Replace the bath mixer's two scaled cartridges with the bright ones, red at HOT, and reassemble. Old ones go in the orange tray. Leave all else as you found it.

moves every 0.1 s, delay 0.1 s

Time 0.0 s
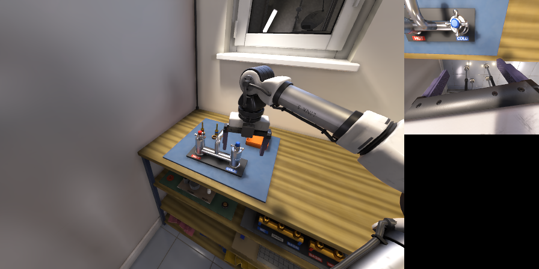C535 R536590351500600499597499476110e584549277

hold
B505501500
B518505500
B533509500
B544512500
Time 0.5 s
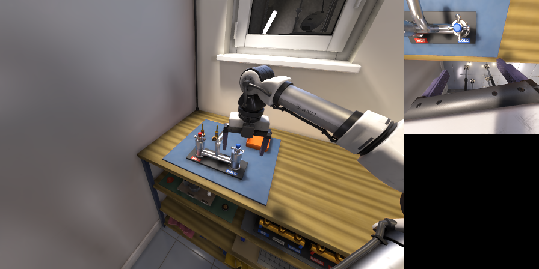C535 R536590351500600500597499476110e584550277

B545512499
B538511499
B523507500
hold
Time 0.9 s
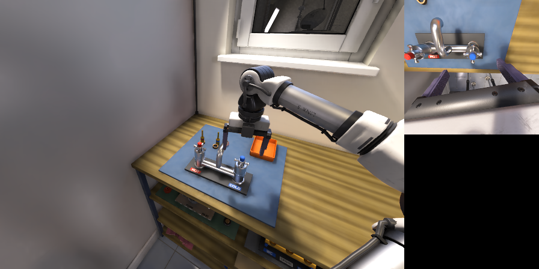C535 R536590350500600499597499476110e584549276

hold
hold
hold
hold
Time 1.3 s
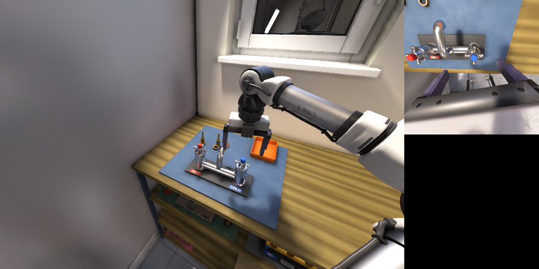C535 R536590351500600499597499476110e584549277

hold
R503503501500508500460
R506508502500516500460
R507512502501520500460
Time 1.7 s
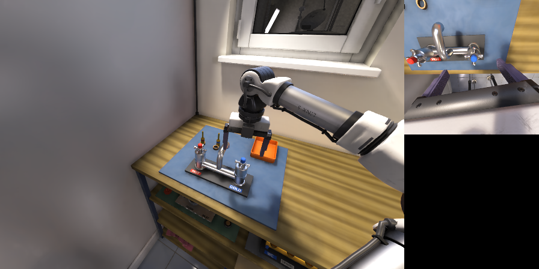C535 R537592351500600499592499462103e584549276

R506513502501522500500
R503508501500528500460e503505499
R501503500500534501460e502504500
R500500500500537501464
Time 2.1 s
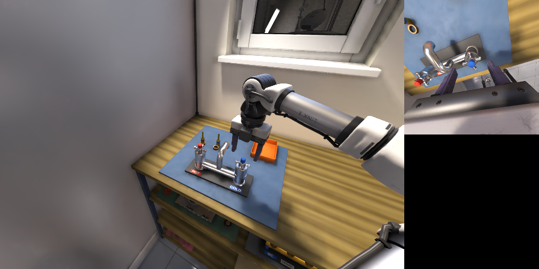C535 R538595352500600500573500431070e584550275

R500500500500536500500e501502500
R500500500500523500500
Re502507502
R500500500500501500500
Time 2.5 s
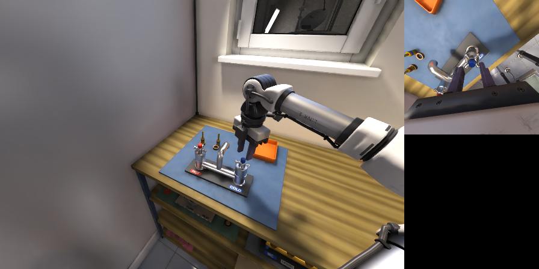C535 R538595351500600500545500411034e585551275

hold
hold
hold
R501505500
R501510499
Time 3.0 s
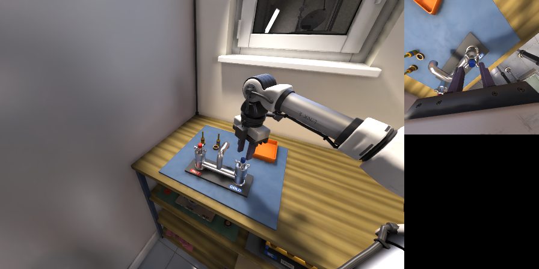C535 R538596352500600500545500411034e585551276

R501514499
R500515500
R500513501
R500509500
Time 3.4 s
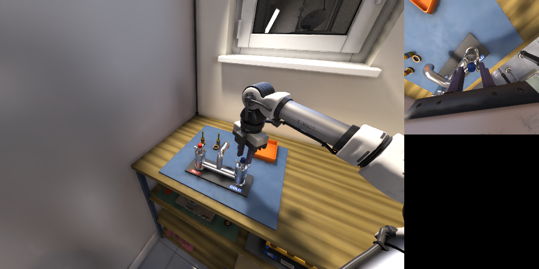C535 R538602351500600500545500411034e586554276

R500504500
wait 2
R500500500500500500466
R500499500
R499499500
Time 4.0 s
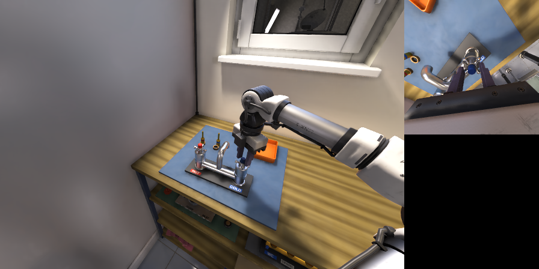C535 R538603351500600500545500411034e586555276

hold
hold
R500500500
R500498500
R500493500
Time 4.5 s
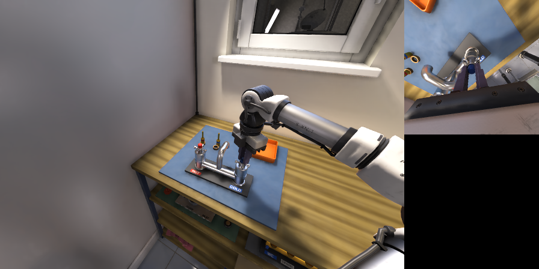C535 R538602351500600500545500411017e586554276

R500487500
R500479500
R503484503500504500500
R508491508500512500500
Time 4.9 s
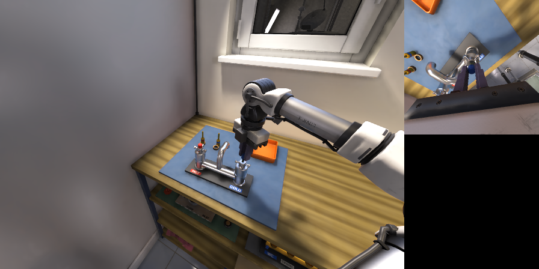C535 R539596352500600500543500410017e585552276

R516500515500518500500
R524510522500520500500
R529520527500520500500
R529528528500520500500
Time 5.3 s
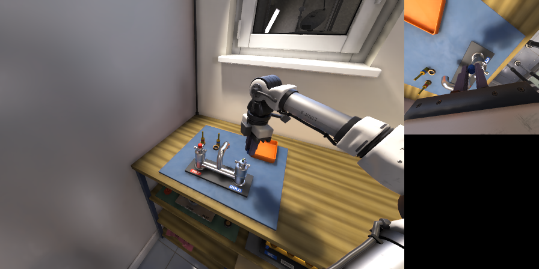C535 R549601362500600499514500401017e584552279

R526534525500520499500
R522539521501520500500
R517543516501519500500
R513546511500519500500
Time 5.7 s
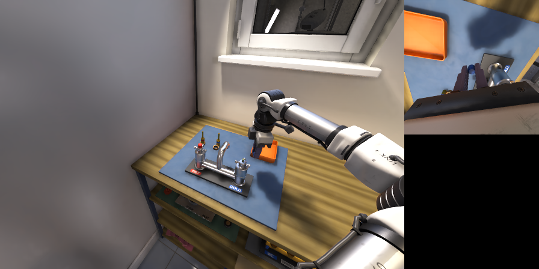C535 R557615369500600500488500401017e585559284

R507544507500520499500
R503537503501520500500
R501527501501515500500
R501517500500507500500
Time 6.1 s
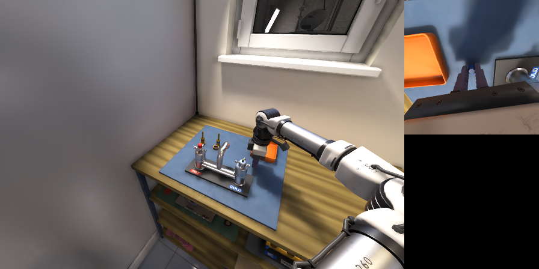C535 R559632371500600500461500408017e586565285

R499509500500502500500
hold
hold
R500504500500500500520
hold
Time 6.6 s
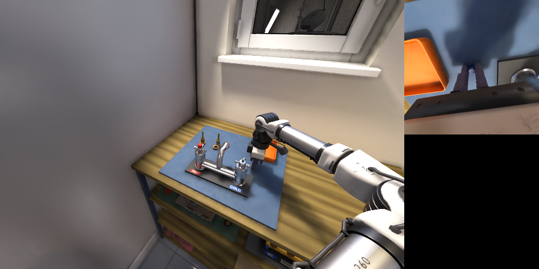C535 R559633371501600500460500408017e586566286

R500503500
hold
hold
hold
R499499499
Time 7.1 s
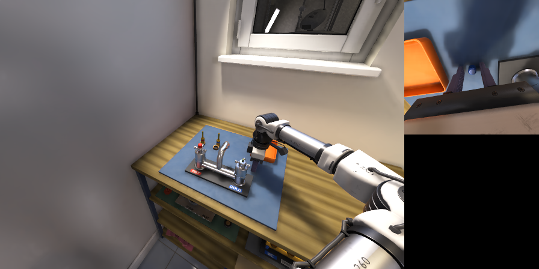C535 R559633371500600500460500408036e586566285

R499490499500504500500
R499478499500510500500
R499462499500514500500
R498452498500517501500
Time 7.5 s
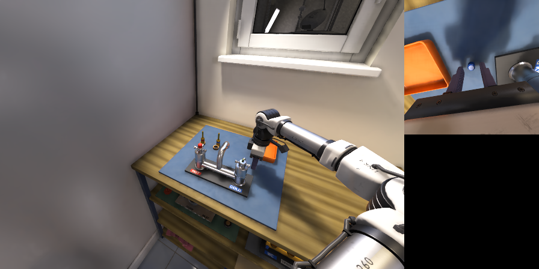C535 R559622371501600500447500415037e585561285

R493447494500519501500
R487449487500519500500e496481493
R478455480499519500500e498484489
R472463474499519500500e500489488
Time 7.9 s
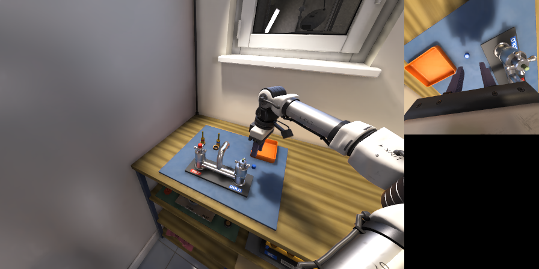C535 R552601365500600500425500434037e583552281

R468472470500519500500e502493487
R467483469500519500500e502493486
R473498474499519501500e504499490
R481511482499518501500e506510496
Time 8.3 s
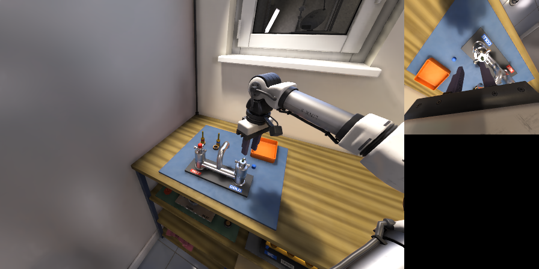C535 R541596354501600500411501454037e584549276

R491521491499516501500e506514499
R496523497500513500500
R499515499500507500500
hold
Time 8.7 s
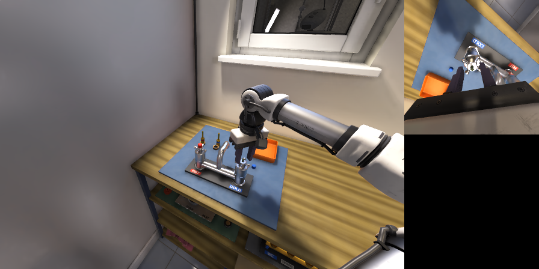C535 R538603351500600500404500471037e586553275

hold
hold
R500504500500499500500
R499508500500498500500
R499511500
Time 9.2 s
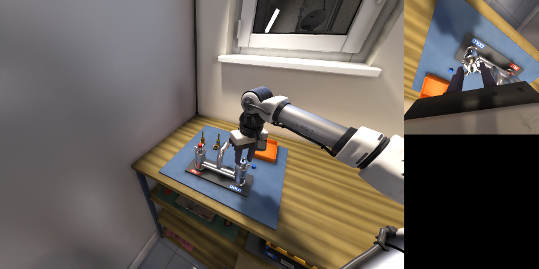C535 R538604351500600500405500470037e586554275

R500512500
R500510500
R500507500
hold
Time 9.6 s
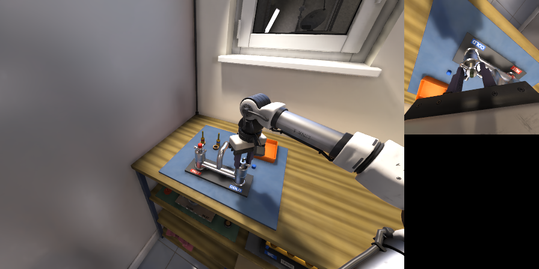C535 R538608351500600500405500469037e587555275

hold
R500504500499500500463
hold
hold
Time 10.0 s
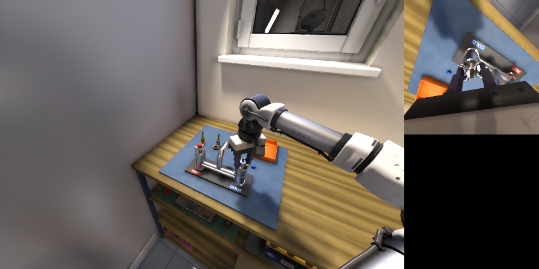C535 R538608351500600500405500469037e587556276

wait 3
R500502500
R500499500
R500495500
R500490500
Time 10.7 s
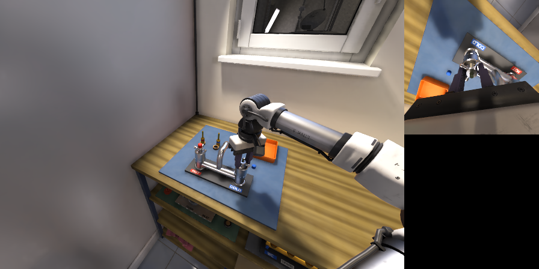C535 R538608351500600499405500469030e586555275

R500485500
R500484500
R500485500
hold
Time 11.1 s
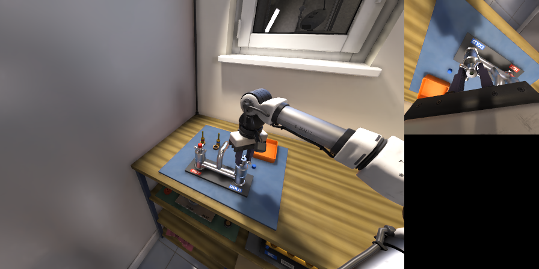C535 R538603351500600499405500469030e586553275

R500496500
R500498500
hold
R500493500
R500484500
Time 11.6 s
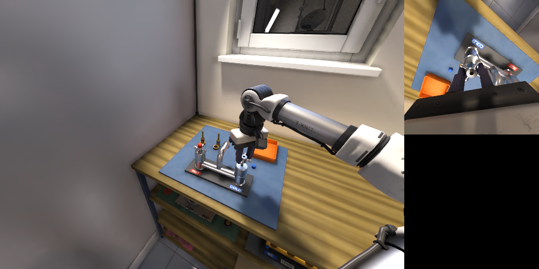C535 R538602351500600499405500469030e585552275

R504477499
R512477498
R523489497
R536502496
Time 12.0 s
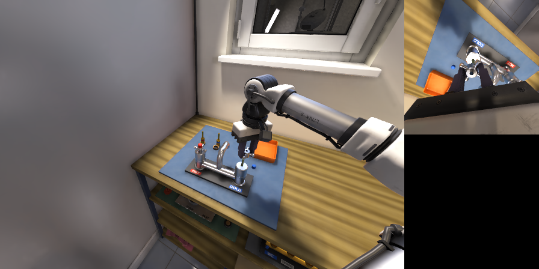C535 R541593351500600500405500469030e585550273

R543515494
R543526494
R537536495
R529543496500500499500
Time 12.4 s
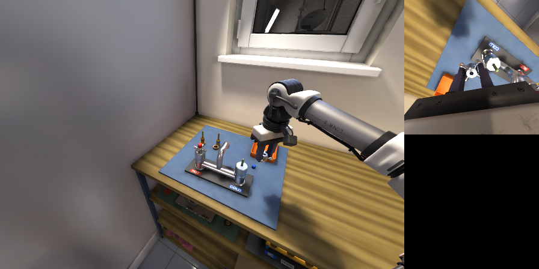C535 R558601349500600499405500469030e590557265

R520548497
R514551498
R508548499
R504541500
